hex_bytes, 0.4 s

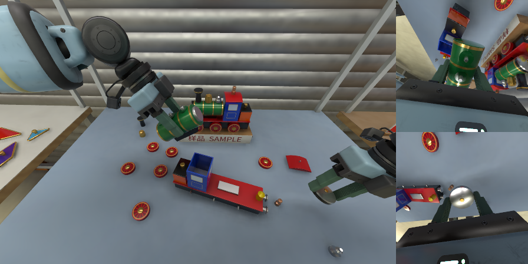R 311 336 151, -28 96 2, 93 28 -22, 54. L -46 233 278, 56 82 -10, 9 6 99, 54. Base. Camera 448, 0 69 73, 100 0 0

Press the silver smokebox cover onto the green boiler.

8EA2EF6B2AA27A374098B800800800800800800993800800800
